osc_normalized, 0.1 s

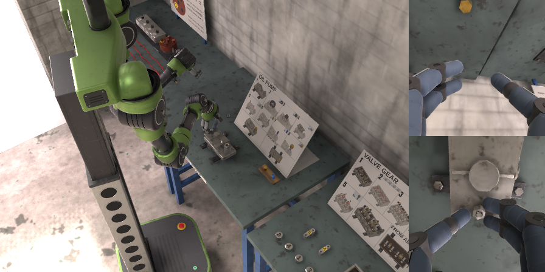R 399 193 928, 0 0 -100, -91 -41 0, 13, tips 0 -16 145, 12 15 147, -12 14 147. L 399 446 1083, 39 27 -88, -44 89 8, 32, tips 0 25 145, 12 -24 147, -12 -24 147. Base. Camera 36 -1225 2517, 15 65 -75, 95 -30 -8

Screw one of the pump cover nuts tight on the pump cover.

[0.003, 0.000, -0.004, -0.001, 0.000, -0.005, 0.93, 0.000, 0.010, -0.003, 0.000, 0.000, 0.000, 0.000, -0.006, 0.000, 0.000, 0.000, 0.000, 0.000, 0.000, 0.000, 0.49, 0.000, 0.000, 0.000, 0.000, 0.000, 0.000, 0.000, 0.000, 0.000, 0.000, 0.000, 0.000]
